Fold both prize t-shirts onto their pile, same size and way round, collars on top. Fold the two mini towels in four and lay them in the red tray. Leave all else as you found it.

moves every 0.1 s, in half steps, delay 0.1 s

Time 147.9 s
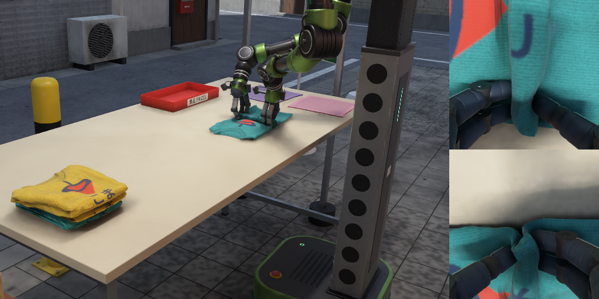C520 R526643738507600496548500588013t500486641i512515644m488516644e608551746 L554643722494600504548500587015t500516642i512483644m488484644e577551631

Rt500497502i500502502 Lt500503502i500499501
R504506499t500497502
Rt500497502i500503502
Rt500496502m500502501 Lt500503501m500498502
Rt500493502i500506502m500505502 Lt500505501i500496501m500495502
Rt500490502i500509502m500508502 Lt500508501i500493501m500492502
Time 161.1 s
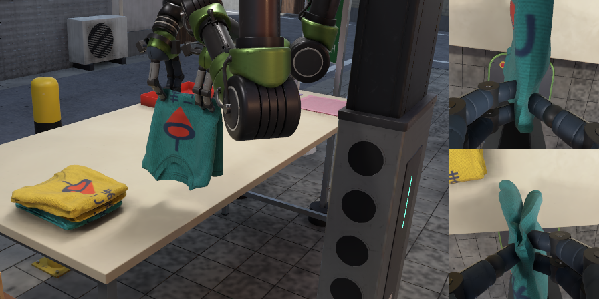C520 R472577556507600496553500585004t500490642i512511644m488510645e558552562 L500577539493600504551500586004t500510643i512489645m488490645e522551445

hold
R500498500 L500498498
R491498504497508503500 L489498496493508506500
R481496508493514506500 L474498496488516509500
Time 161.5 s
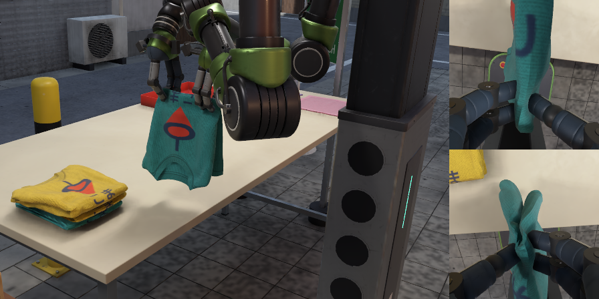C520 R472576556506600495553501585004t500490642i512511644m488510645e558552562 L499576538492600503552501585004t500510643i512489645m488490645e522551446

R472496513490520509500 L464496494483522514500
R470496513488522509500 L457496494481524515500
R468496514488522511500 L455496494481522515500
R470496511488522511500 L454496495483522514500
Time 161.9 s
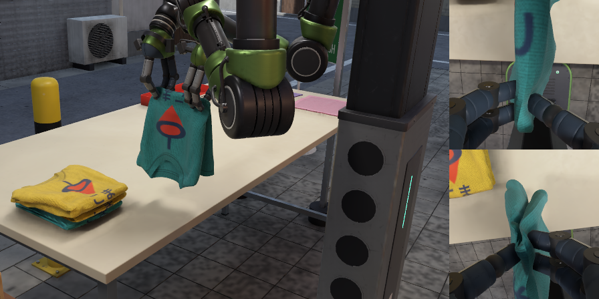C520 R467576558502599489562508578004t500490642i512511644m488510645e557552562 L493576538485599496561513578003t500510643i512489645m488490645e520552451

R470496511488522511500 L453496493483522516500
R470496511488524511500 L451496493485522516500
R468494512489524513500 L451496491488522517500
R468494512489524513500 L449496493490522517500
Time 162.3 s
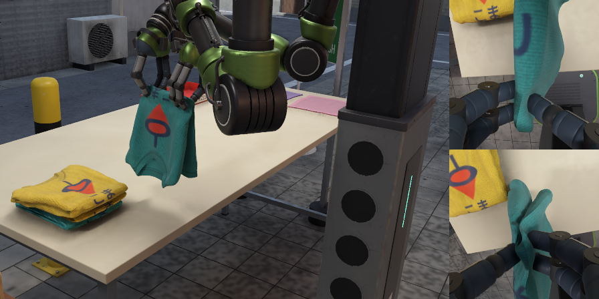C520 R461576560493598482572518567004t500490642i512511644m488510645e557552563 L483575536474596489570526567003t500510643i512489645m488490645e518553459

R468496512489524515500 L447496492490522519500
R467496510489524515500 L445496494492522520500
R467496510490526517500 L445496492495520522500
R467496510490526517500 L445496492495520524500
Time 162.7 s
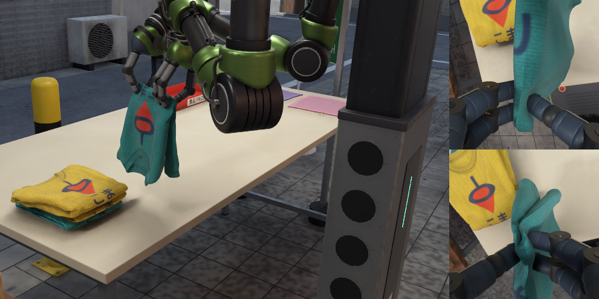C520 R455575562482596477578528555004t500490642i512511644m488510645e559552563 L473575535462592488574537556003t500510643i512489645m488490645e517553462

R467496510488526519500 L445496492495522524500
R467496510489526521500 L443496493495524524500
R467496510489526523500 L441496493495524524500
R467496510489526525500 L439496496493524522500
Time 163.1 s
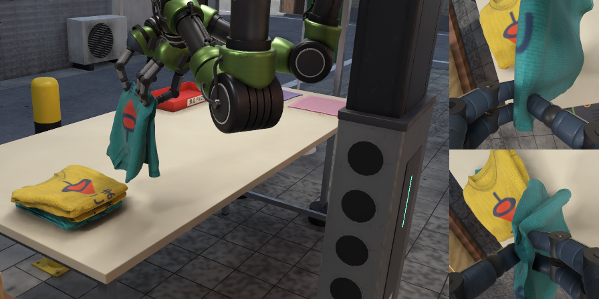C520 R448574564467591475582540541004t500490642i512511644m488510645e562552562 L463574534449586492575549545003t500510643i512489645m488490645e517553462

R467496508489524525500 L439496496491526523500
R467496508490526527500 L437496496490526521500
R468496505490526527500 L437496496490526521500
R468498505490526529500 L436496497492526518500
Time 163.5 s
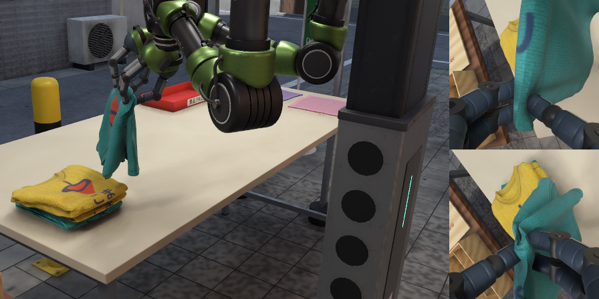C520 R443574565453585475580553528004t500490642i512511644m488510645e565553562 L453574534439579496574558533003t500509643i512489645m488490645e516553463

R468496503492526529500 L437496496492526516500
R468498503492526529500 L436496497491526514500
R467496501494526528500 L436496497491526512500
R468496503494526528500 L436494499492526510500
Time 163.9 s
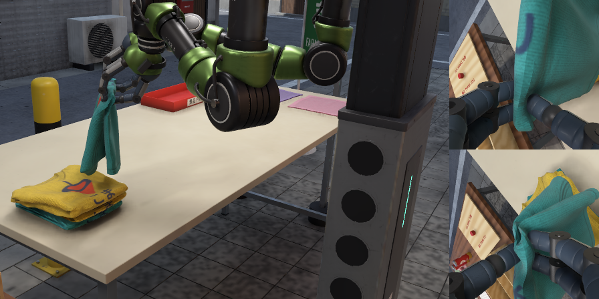C520 R437573566437575480574566513004t500490643i512511644m488510645e568553560 L442573534432573502572567518003t500509643i512489645m488490645e515553465

R467496501496528526500 L436494499494526508500
R469498501497528523500 L436496499494526508500
R469496499499528521500 L436494499494526508500
R469494499501528520500 L436496501495526505500
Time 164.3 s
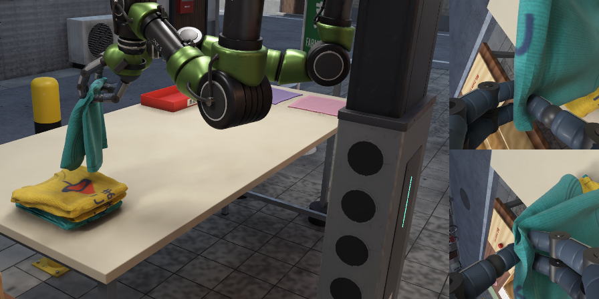C520 R430573567423563490563577499004t500490643i512511644m488510645e570553560 L429573534429570511571571503003t500509643i512489645m488490645e511553469

R467494498500528518500 L439494502497526505500
R469496497501528514500m500487495 L439494502497526503500
R469496497500528510500 L441494502497526503500
R469496497499528506500 L441494502497524503500
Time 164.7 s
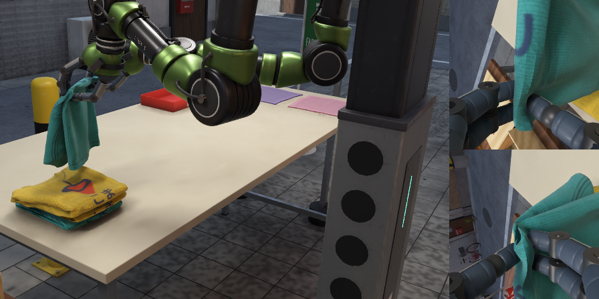C520 R424572567417556504555583490003t500490643i512511644m488510645e566553560 L418572535430569520569572491003t500509643i512489645m488490645e506552473

R469494497499526502500 L441494502499524502500
R468494495500526500500 L443494503498524500500
R470494495500526498500i500487495 L443494503498524500500
R470494495499526496500 L446496505498524500500
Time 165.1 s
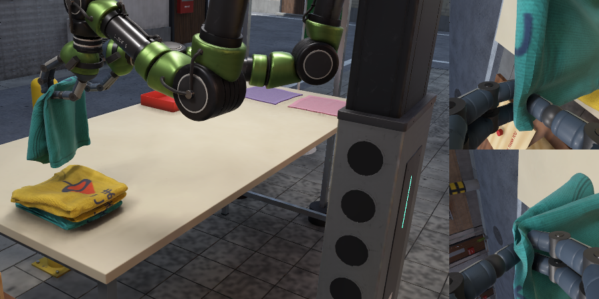C520 R418571567418555516552583481003t500490643i512510644m488510645e559552559 L408571536434569529566572480003t500509643i512489645m488490645e499551476

R470494497498524492500 L446496505498522500500
R470494495497522488500 L448494506500522500500
R470492495495522487500t500516492 L448494506500522500500
R470494495494522485500 L449494504500522500500
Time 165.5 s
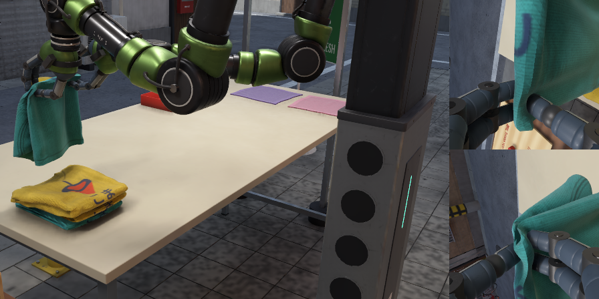C520 R413571566424560526554580473003t500490643i512510645m488510645e550550557 L399571537438569537563572471003t500509643i512489645m488490645e492549479

R472494496494520483500 L450494506500522500500
R472494494493518481500 L454494505500522500500
R481494496494514485500 L466496504500518500500
L482496502
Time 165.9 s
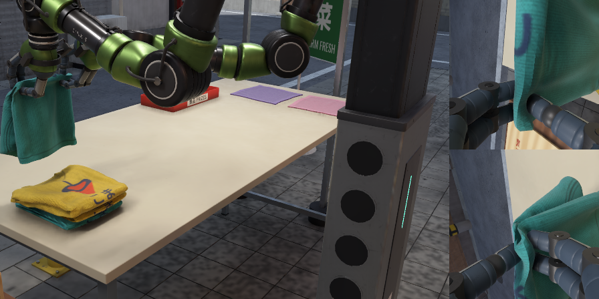C520 R408570565433567531557574465003t500491642i512510645m488510645e543548555 L391570538443569544560572464003t500509643i512489645m488490645e486547481

hold
hold
hold
hold
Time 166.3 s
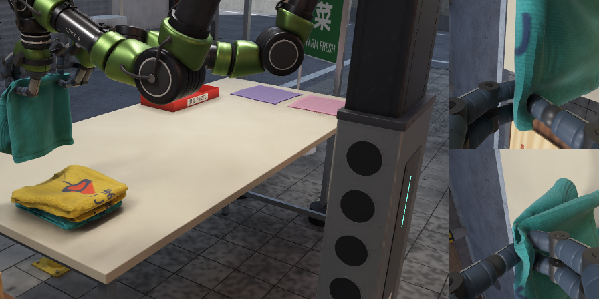C520 R407570565436569532558572462003t500491642i512511645m488510645e539547554 L390570538444569546559572462003t500509643i512489645m488490645e483546482

R502498500
hold
hold
hold
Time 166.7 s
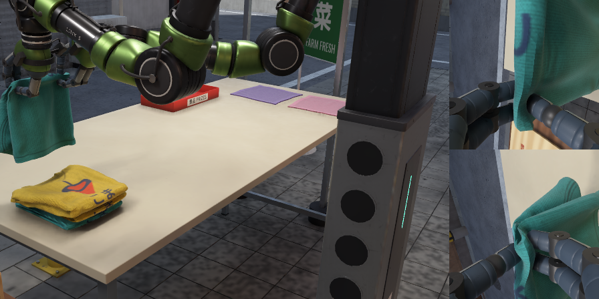C520 R407570565435569532558572463003t500491642i512511645m488510645e539547554 L390570538444569546559572463003t500509643i512489645m488490645e484546482

hold
hold
hold
hold
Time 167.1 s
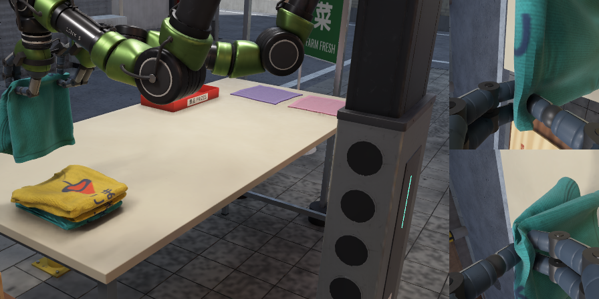C520 R407570565435569532558572463003t500491642i512511645m488510645e539547554 L390570538444569546559572463003t500509643i512489645m488490645e484546482

hold
R502508500 L502508500
R502520500498500499500 L502520500
R504530499 L502530500498500500500
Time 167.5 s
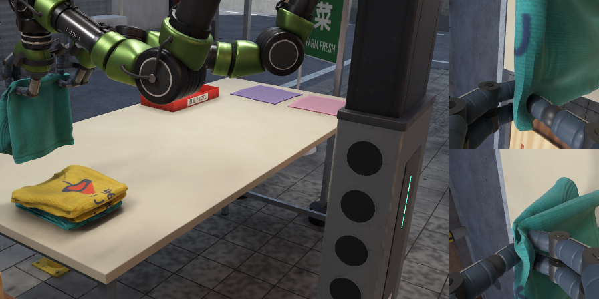C520 R407571565435569532558572462003t500491642i512511645m488510645e539547554 L390571538444569546559572463003t500509643i512489645m488490645e484546482

R504534499 L504534499
R504534499 L504534499
R506536499498500499500 L506536499500500498500
R507538496 L509538496
